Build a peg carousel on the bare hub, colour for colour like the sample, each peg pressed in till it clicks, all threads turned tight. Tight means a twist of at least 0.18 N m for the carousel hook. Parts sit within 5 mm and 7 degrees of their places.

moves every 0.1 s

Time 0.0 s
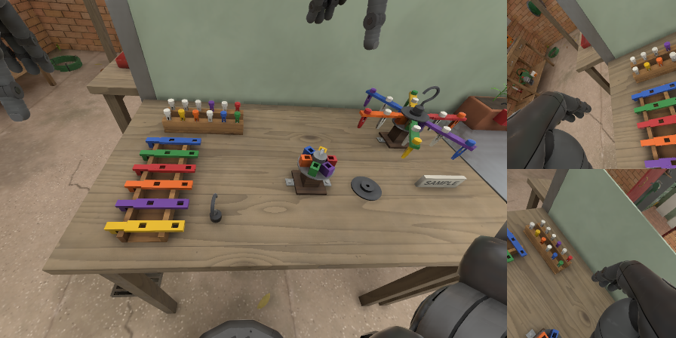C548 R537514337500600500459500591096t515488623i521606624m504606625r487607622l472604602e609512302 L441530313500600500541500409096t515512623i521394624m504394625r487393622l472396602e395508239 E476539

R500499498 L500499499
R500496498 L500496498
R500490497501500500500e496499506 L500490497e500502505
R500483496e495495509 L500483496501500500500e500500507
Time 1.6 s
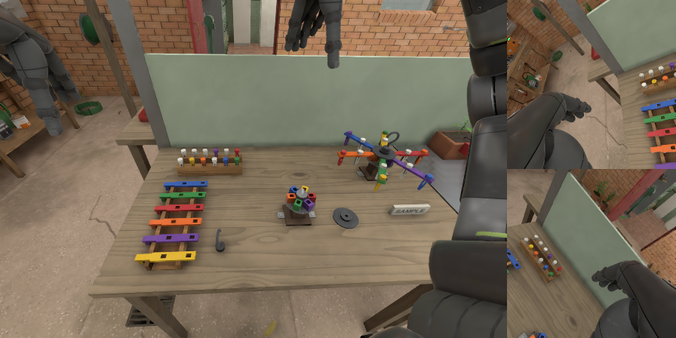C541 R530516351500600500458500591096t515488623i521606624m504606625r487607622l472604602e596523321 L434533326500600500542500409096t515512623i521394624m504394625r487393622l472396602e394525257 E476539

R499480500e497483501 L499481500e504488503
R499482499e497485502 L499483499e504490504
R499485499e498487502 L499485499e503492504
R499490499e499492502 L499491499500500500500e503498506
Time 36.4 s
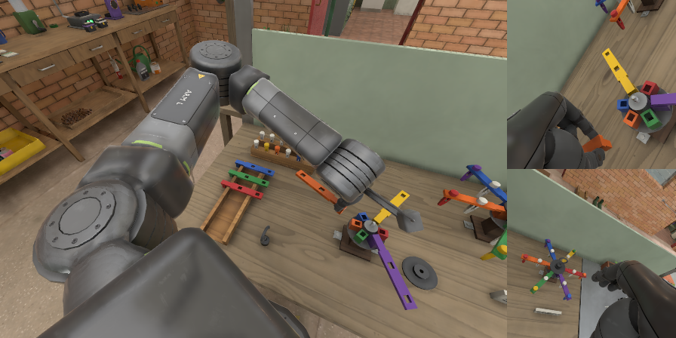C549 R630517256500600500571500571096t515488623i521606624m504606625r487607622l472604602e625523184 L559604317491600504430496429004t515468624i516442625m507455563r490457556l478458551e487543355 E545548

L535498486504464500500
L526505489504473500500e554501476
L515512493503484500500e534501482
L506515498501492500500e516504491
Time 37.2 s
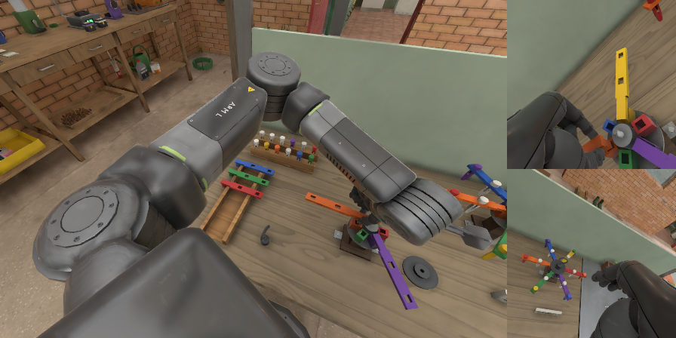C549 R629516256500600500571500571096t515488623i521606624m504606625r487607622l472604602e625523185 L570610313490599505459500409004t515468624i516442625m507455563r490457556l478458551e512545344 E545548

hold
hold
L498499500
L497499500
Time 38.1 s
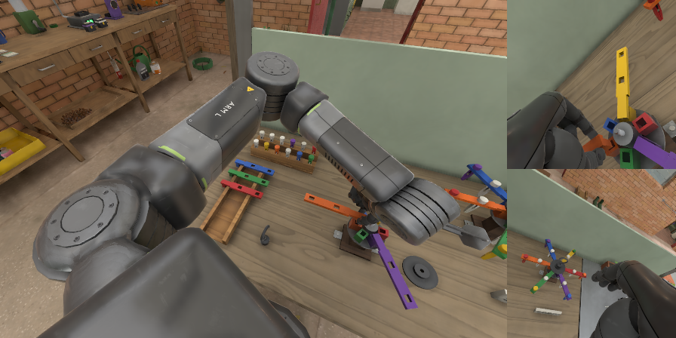C549 R629516256500600500571500571096t515488623i521606624m504606625r487607622l472604602e625523185 L569610313490599505459500409004t516467624i516442625m507455563r490457556l478458551e512545345 E545548

L499499500500498500500
L499500501501497500500e504494497
L499503501e504492497
L499506500e503495498
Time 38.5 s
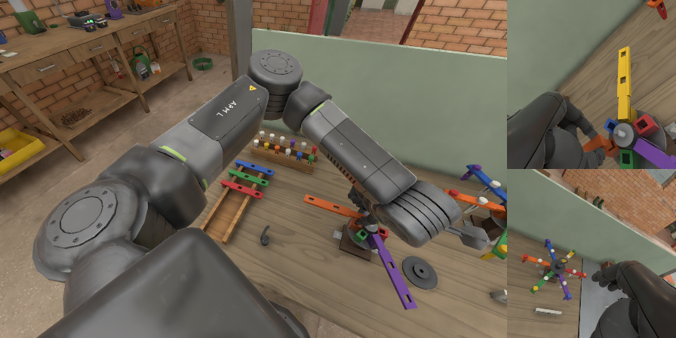C549 R630517256500600500571500571096t515488623i521606624m504606625r487607622l472604602e625523185 L569611313489599505462501408004t516467624i516442625m507455563r490457556l478458551e513544344 E545548

L499510500e502500499
L499510501
L498511500
L498511499
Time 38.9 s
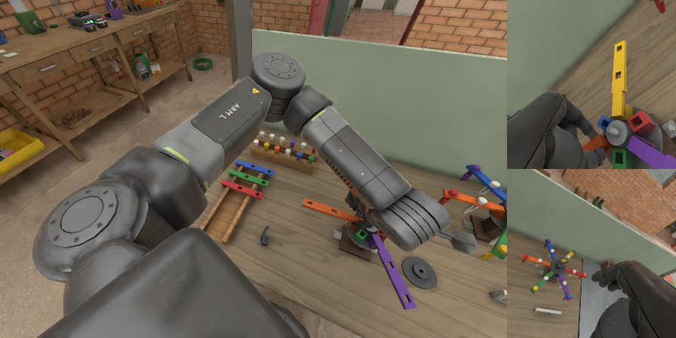C549 R630517256500600500571500571096t515488623i521606624m504606625r487607622l472604602e625523185 L569616314489599505462501408004t516467624i516442625m507455563r490457556l478458551e514545344 E545548

L499506500
hold
hold
hold
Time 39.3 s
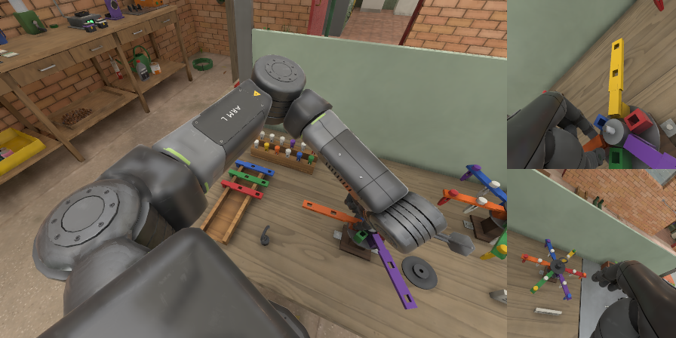C549 R630517256500600500571500571096t515488623i521606624m504606625r487607622l472604602e625523185 L570617314490599505462501408004t515467624i516442625m507455563r490457556l478458551e514546344 E545548

L498500500t502486496i503514495
Lt501495499i501505499
Lt500501500i500499500
L499498500t500501500i499499500
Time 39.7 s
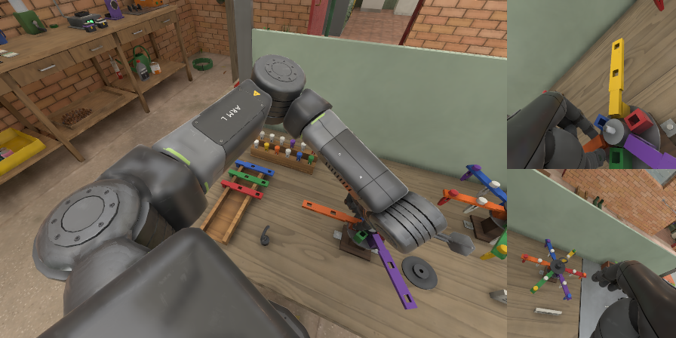C549 R630517256500600500571500571096t515488623i521606624m504606625r487607622l472604602e625523185 L570617314489599505462501408006t515469624i516441626m507455563r490457556l478458551e514546344 E545548

L499491500t500502500i499498500
L497482501500501500500t500502500i499498500
L488475505499510500500t500505500i499493500m500500502r500501502l500501501
L477476510497521500500m500499504r500503503e458479521
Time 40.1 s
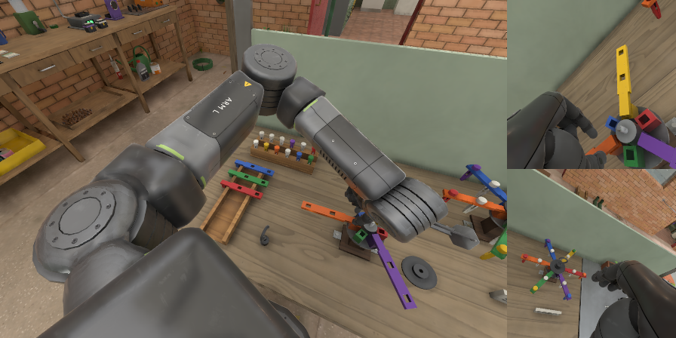C549 R630517256500600500571500571096t515488623i521606624m504606625r487607622l472604602e624523185 L566610315490599505452500412012t515473624i515436626m507455564r490458557l478459551e510542346 E545548

L467485516496531500500t500502500m500500505r500502506l501502505e437483527
L460495520495537500500m500502507r500501504l501501504e417491527
L458500520495539501500
L459501520496540501500r500499504l500500502
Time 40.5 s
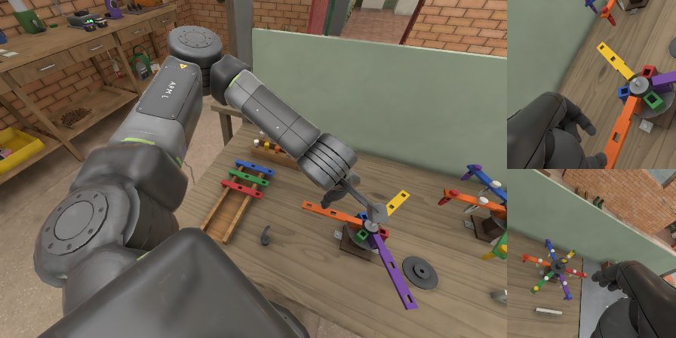C549 R630517256500600500571500571096t515488623i521606624m504606625r487607622l472604602e625523184 L551608323491600504414494450014t515474624i515433626m507457572r490460561l479460555e478538356 E545548

L462502518497538500500m499500502r500500504e415504498
L465502516497534500500m499500502r500500503l500500502e426500491
L469503515497531500500r500500502l500500502e442502487
L472503514497529500500e452506487
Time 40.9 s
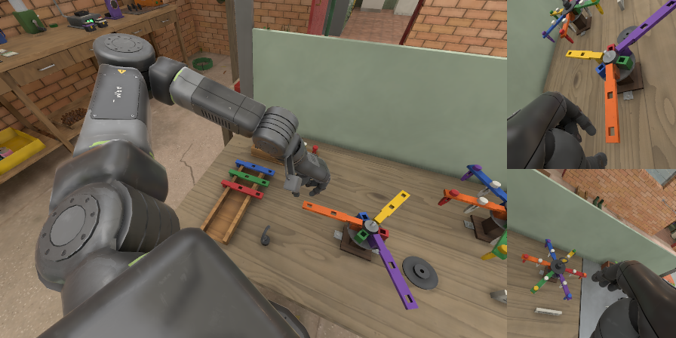C549 R630517256500600500571500571096t515488623i521606624m504606625r487607622l472604602e625524185 L536609330493600503400493497014t515474624i515432626m506457573r490460566l478461558e446539353 E545548

L473503514497528500500i500500499l500500502
L473504514498528500500l501500501
L473505514498528500500e475514489
L473503513498528500500m500500501e480515492
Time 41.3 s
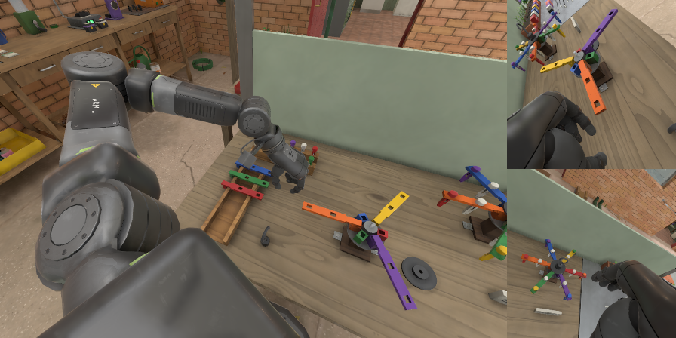C549 R630517256500600500571500571096t515488623i521606624m504606625r487607622l472604602e625523184 L525612336494600502407494537014t515474624i515433625m506457574r490459566l479461559e432543348 E545548

L469504515498532500500
L466503517498536499500
L463505518498539499500
L461506518498541500500
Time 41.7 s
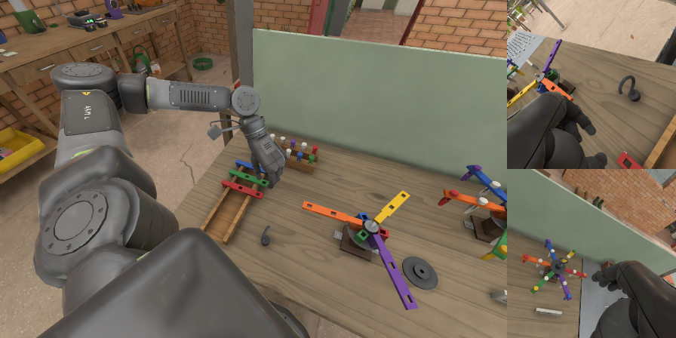C549 R630517256500600500571500571096t515488623i521606624m504606625r487607622l472604602e625523184 L510613343497600502439497579014t515474624i515433625m506457574r490459566l479461559e427547345 E545548

L460507519498542500500
L461509519498541500500
L461510520499541500500
L460510520500542500500e508498505
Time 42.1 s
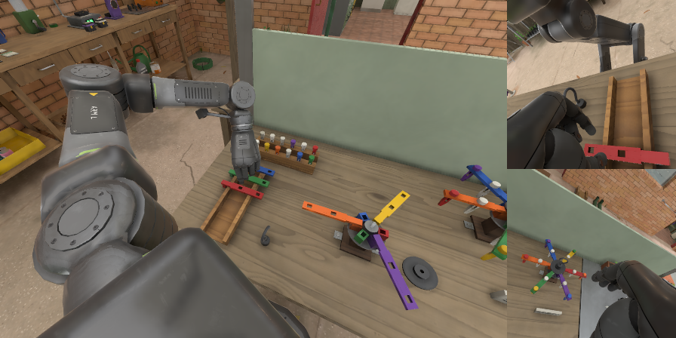C549 R630517256500600500571500571096t515488623i521606624m504606625r487607622l472604602e625523184 L492617352500600500495500600014t515474624i515433625m506457574r490459566l479461559e429548346 E545548

L462512518500539500500
L466514517500535501500
L475517512500527501500
L487519507501515501500
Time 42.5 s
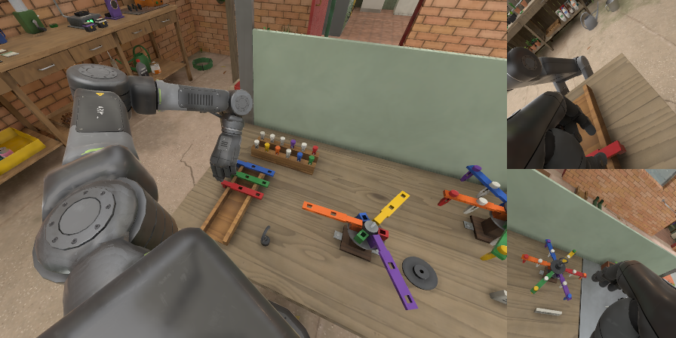C549 R630517256500600500571500571096t515488623i521606624m504606625r487607622l472604602e626524184 L480624358501600499538500592014t515474624i515433625m506457574r490459566l479461559e430549347 E545548

L495516502501506501500
L499507500
hold
hold
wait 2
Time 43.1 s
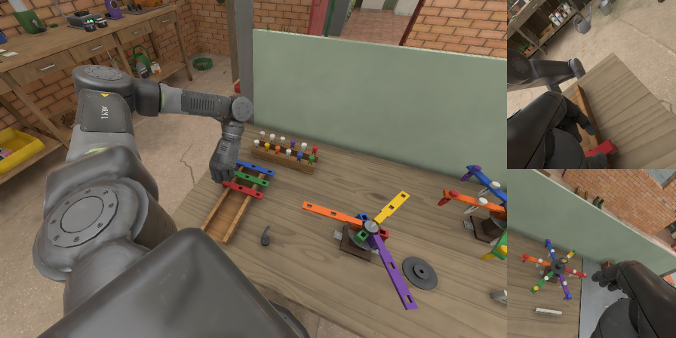C549 R630517256500600500571500571096t515488623i521606624m504606625r487607622l472604602e625524184 L479627358500600500541500591014t515474624i515433625m506457574r490459566l479461559e431550348 E545548

L502499499
hold
L502499499
hold
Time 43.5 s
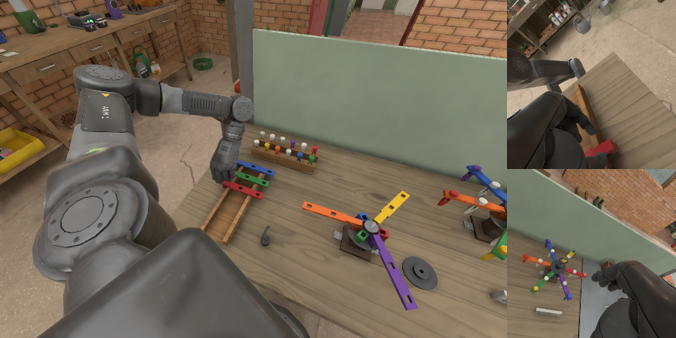C549 R630517256500600500571500571096t515488623i521606624m504606625r487607622l472604602e625524184 L480627358500600500541500591014t515474624i515433625m506457574r490459566l479461559e432550348 E545548

hold
hold
L499507500
L499514500
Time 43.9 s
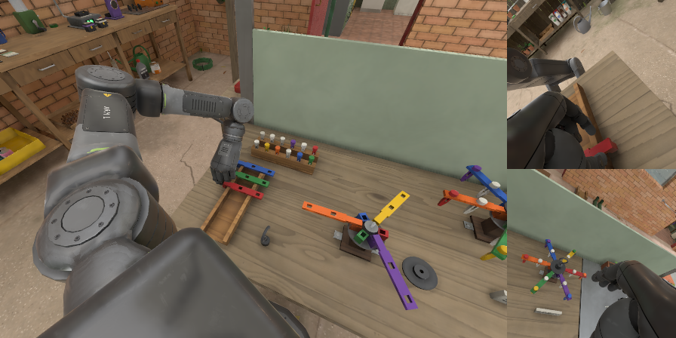C549 R630517256500600500571500571096t515488623i521606624m504606625r487607622l472604602e625524184 L480630358500600500541500591014t515474624i515433625m506457574r490459566l479461559e432550348 E545548

L499516500
L500513499t500497500i500502500
L500508499t500495500i500504500
L500504499
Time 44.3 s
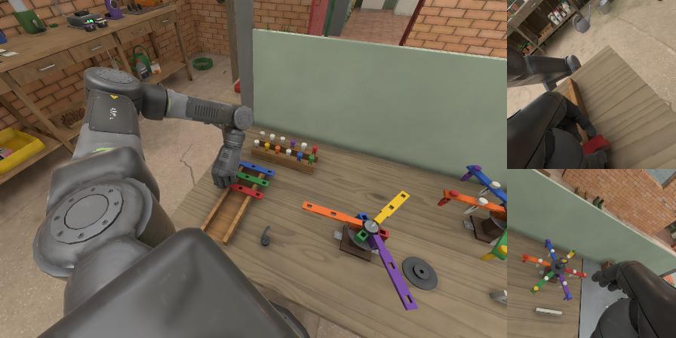C549 R630517256500600500571500571096t515488623i521606624m504606625r487607622l472604602e625524184 L479635358500600500541500591009t515470624i515435625m506457574r490459566l479461559e434552349 E545548

Lt500496500i500504500
Lt500496500i501504500
L500499500t500496500i501504500
Lt500496500i501504500
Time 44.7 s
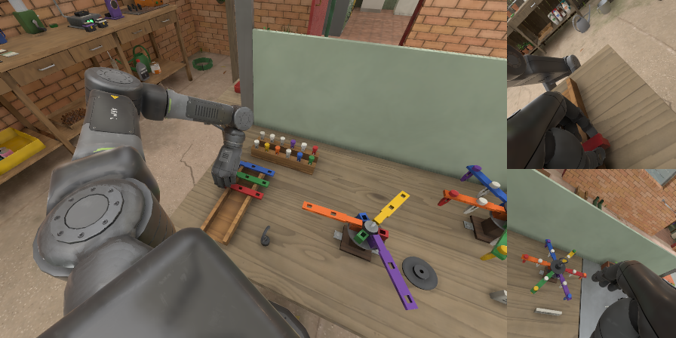C549 R630517256500600500571500571096t515488623i521606624m504606625r487607622l472604602e625524184 L480635358500600500541500591004t515467625i516438626m506457574r490459566l479461559e434552349 E545548

Lt500496499i500504499m500500499
L500498499t501489496i501511496m500500497r500500497l500500498
L500490499t502482493i503518493
L501480500t502481493i503518493m500500497r500500497l500500497
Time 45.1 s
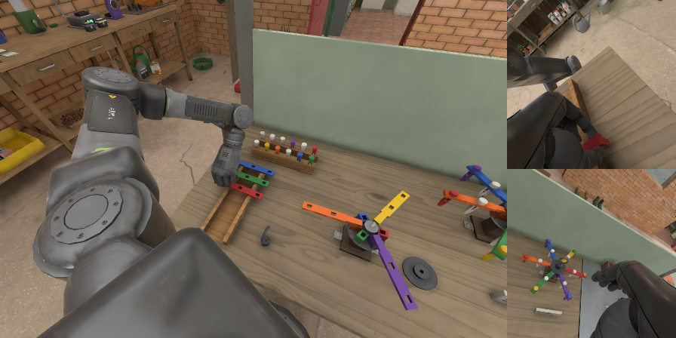C549 R630517256500600500571500571096t515488623i521606624m504606625r487607622l472604602e625524184 L479632358500600500541500591002t515465624i516440625m506457572r490460564l479461557e433551348 E545548

L501469499t502481493i503518493m500500497r500500497e493491497
L503461497m500500497l501499498e492489496
L514461493m500500497r500500497l501499498
L526465487m500500497l500499498
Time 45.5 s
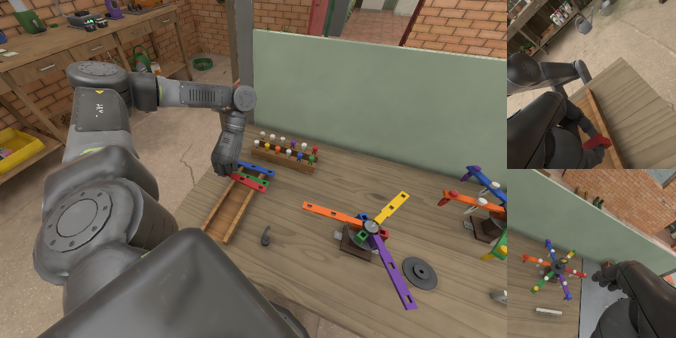C549 R630517256500600500571500571096t515488623i521606624m504606625r487607622l472604602e626524184 L484617356500600500541500591002t515465624i516440625m506456568r491460560l479460555e431548347 E545548

L537471482499500499500m500500497r499500497l500500498
L543476479
L545480477499499499500m500500497r500499498l500499498e529490512
L546482477499499498500e532490510
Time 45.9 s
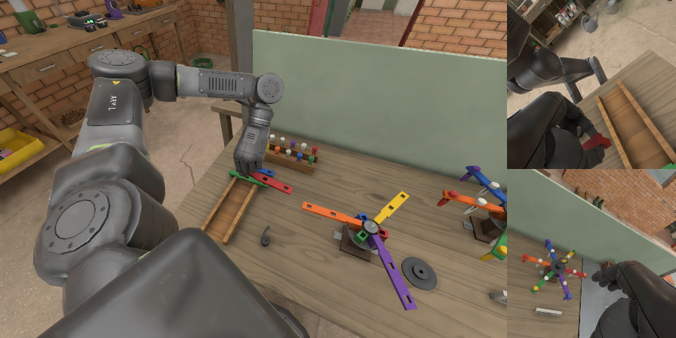C549 R630518256500600500571500571096t515488623i521606624m504606625r487607622l472604602e625524184 L502608348501600499540500592002t515465624i516440625m506456565r490459558l479459552e441545352 E545548

L546484477e534490509
L546487476499500498500m500499499r499499499l500499499e538493509
L547489476499500498500e539493507
L547491476e541493505
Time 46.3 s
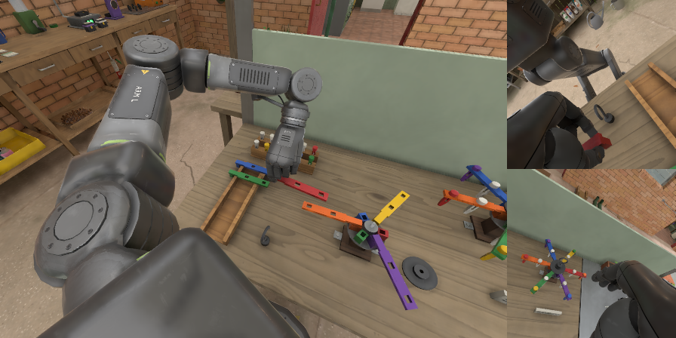C549 R630517256500600500571500571096t515488623i521606624m504606625r487607622l472604602e625524184 L522602337504600498540500592002t515465624i516440625m506456563r490458557l478458551e457540356 E545548

L547492476499500498500r500499499e542495503
L546492476e543495500
L546493476499499498500e542497498
L546493476500499498500e543496495
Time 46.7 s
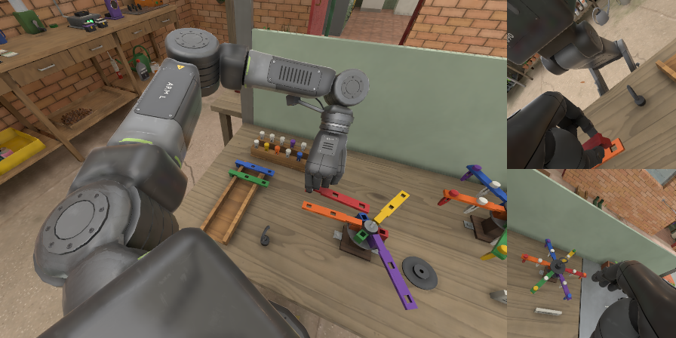C549 R630517256500600500571500571096t515488623i521606624m504606625r487607622l472604602e625523184 L543599327505600497540501592002t515465624i516440625m506455563r490457556l478458551e477538356 E545548

L546494476500500497500e544499493
L547495476e546501490
L546498476499500498500e545501487
L546500476499499498500e543502484
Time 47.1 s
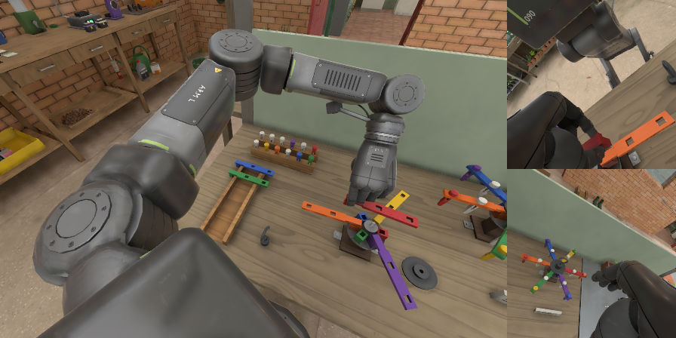C549 R630517256500600500571500571096t515488623i521606624m504606625r487607622l472604602e625524184 L564598317508600496540500592002t515465624i516440625m506455563r490457556l478458551e496538351 E545548

L546502476499499498500e544505481
L544504477499500498500e541508479
L536507481500500498500e535508480
L526511487500500498500e526509484
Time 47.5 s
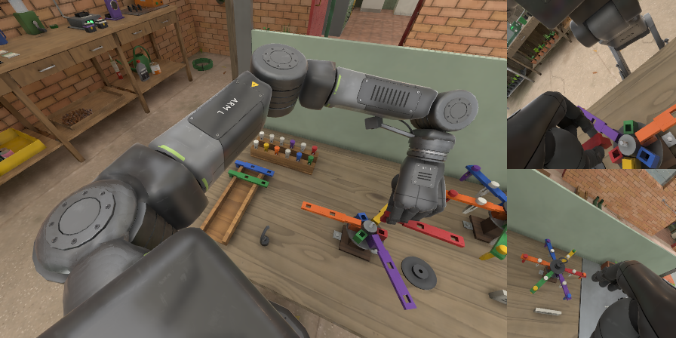C549 R630517256500600500571500571096t515488623i521606624m504606625r487607622l472604602e625524184 L582601308509599496539500592002t515465624i516440625m506455563r490457556l478458551e514541343 E545548

L514516493e513510491
L505519497
L500518500
L499516500
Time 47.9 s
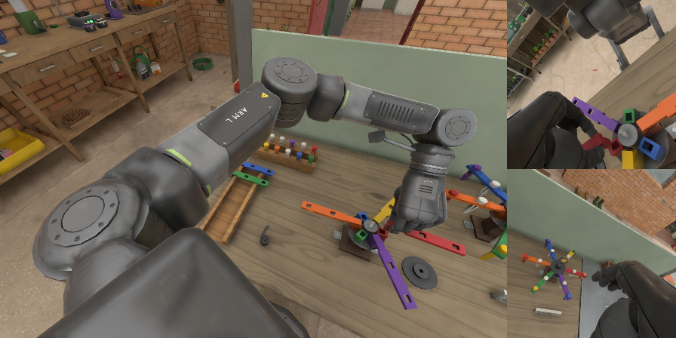C549 R629517256500600500571500571096t515488623i521606624m504606625r487607622l472604602e625523185 L584609306510599495539501592002t515465624i516440625m506455563r490457556l478458551e519546340 E545548

L499509500
L498502500500500499500
hold
Lt503482493
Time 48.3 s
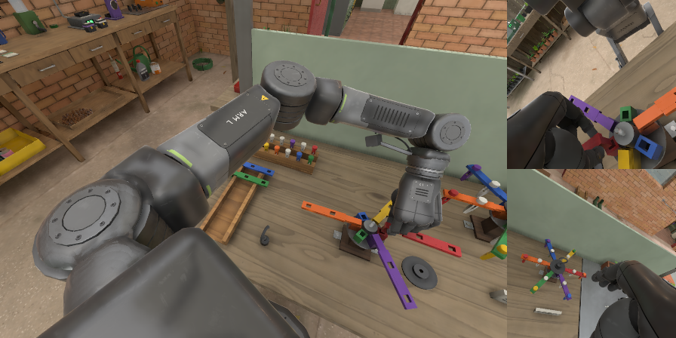C549 R629517256500600500571500571096t515488623i521606624m504606625r487607622l472604602e625523185 L584611306511599495539500592002t515465624i516440625m506455563r490457556l478458551e518547340 E545548

L499498500
hold
hold
L498498500
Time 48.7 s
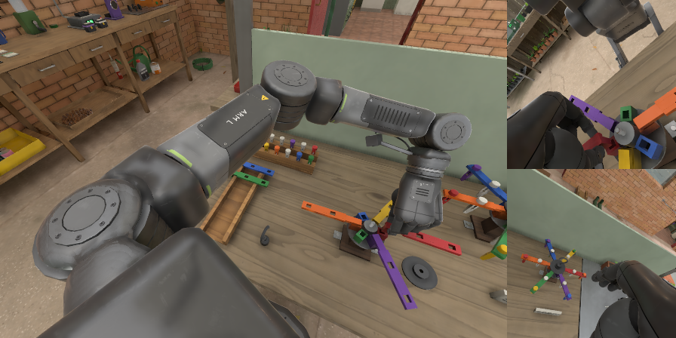C549 R629517256500600500571500571096t515488623i521606624m504606625r487607622l472604602e625523184 L585610306511599495539500592002t516465624i516440625m506455563r490457556l478458551e518547340 E545548

hold
hold
hold
L498500501499500499500
L497501502498500498500
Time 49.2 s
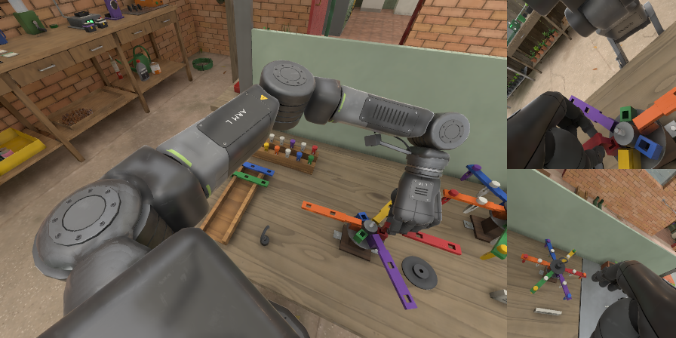C549 R629517256500600500571500571096t515488623i521606624m504606625r487607622l472604602e625523185 L584610307512599494539501592002t516465624i516440625m506455563r490457556l478458551e518547341 E545548

L498503501
L498506500499500499500
L499509500
L499511500
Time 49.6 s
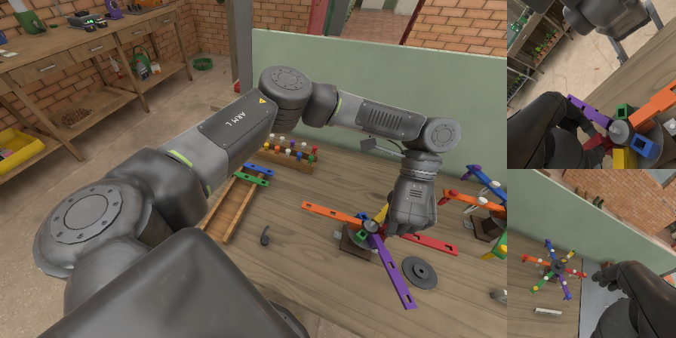C549 R629517256500600500571500571096t515488623i521606624m504606625r487607622l472604602e625523185 L584614307513599493539502592002t516465624i516440625m506455563r490457556l478458551e517550341 E545548

L498511500e504504498
L498510501
L499505500
L498502500
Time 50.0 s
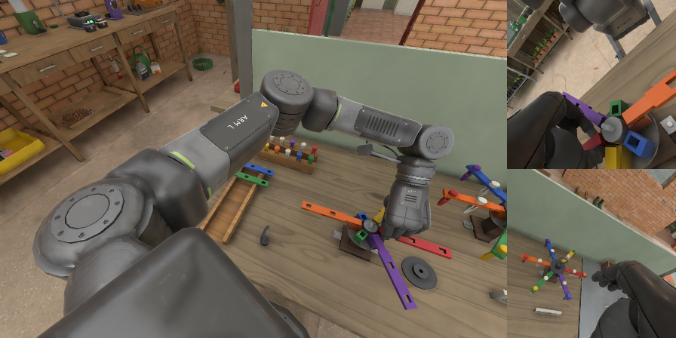C549 R629517256500600500571500571096t515488623i521606624m504606625r487607622l472604602e625523184 L584617307513599493539501592002t516465624i516440625m506455563r490457556l478458551e518551341 E545548

hold
hold
L499500500t502486496i502514495
L499499500t500495499i500505499
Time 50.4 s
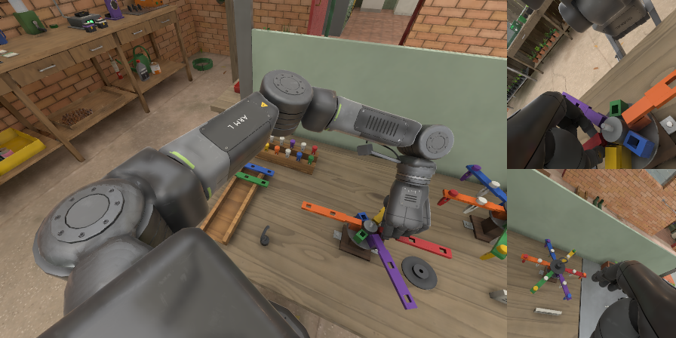C549 R630517256500600500571500571096t515488623i521606624m504606625r487607622l472604602e625523185 L584617307513599493539501592003t516465624i516440625m506455563r490457556l478458551e518551341 E545548

Lt500501500i500499500
L498498500i500499500
L498490500t500502500i500498500
L498481501t500502500i500498500
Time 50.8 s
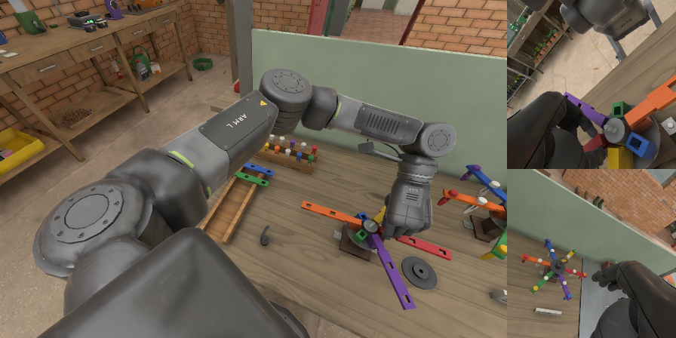C549 R630517256500600500571500571096t515488623i521606624m504606625r487607622l472604602e625523184 L584615307513599493539501592006t516467624i516437625m506455563r490457556l478458551e517551341 E545548

L492472505t500505500i500496500m500500502r500501501l500501501
L483468510500501501500t500505500m500502504r500503503l500500503e486480509
L469478518i499498500m500502507r500502506l500501504e473483516
L458492525501500501500t499502500i499499500m500501507l501502505e463491521
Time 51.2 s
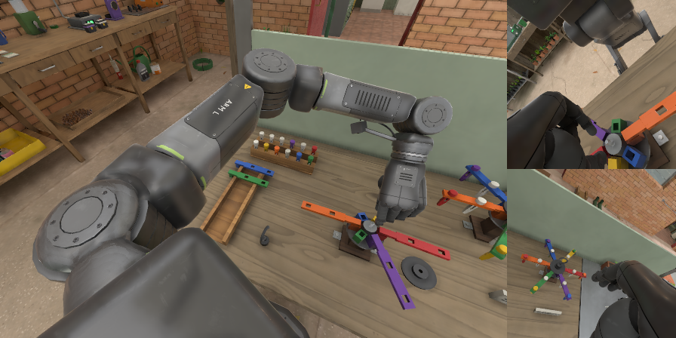C549 R629517256500600500571500571096t515488623i521606624m504606625r487607622l472604602e625523185 L575605313512599493540501592012t516472624i516433625m506458569r490460561l478459555e510544346 E545548

L453500529501500502500m500500503r500500503e460495520
L453500530501500502500m500500502r500500502e460497517
L454502529501500502500t500501500m500500502r500500502l500500502e460497514
L454505527501500502500r500500502
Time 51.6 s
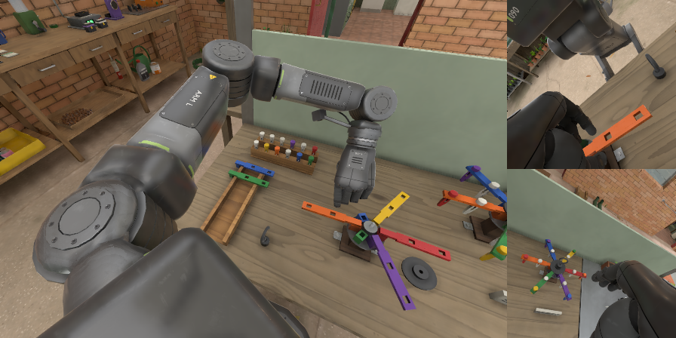C549 R630517256500600500571500571096t515488623i521606624m504606625r487607622l472604602e625524184 L555607325510599495540501592013t515473624i515433626m506458572r490460564l478460558e492542353 E545548

L455505528501501502500m500499502r500500502
L454506528501501502500r500500502e461502507
L455507528501500503500l500501501e461499504
L455506528m500499501e463501503
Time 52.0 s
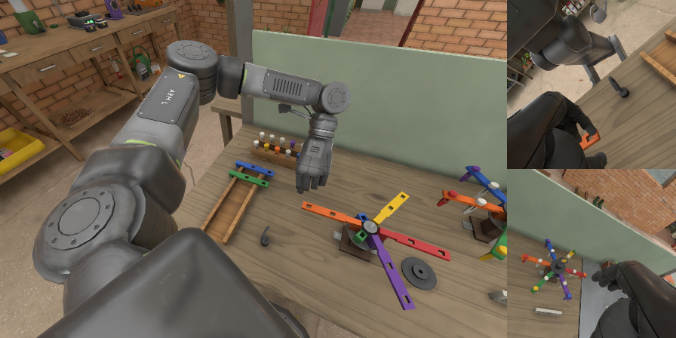C549 R630518256500600500571500571096t515488623i521606624m504606625r487607622l472604602e625524184 L536610338507600496540500592014t515474624i515433626m506457574r490460566l478461559e475544357 E545548

Re500501501 L455507528501500502500l501501501e463503501
L454508528501500502500e463505499
L455505529501501502500e466501497
L455509527501501503500e469504496
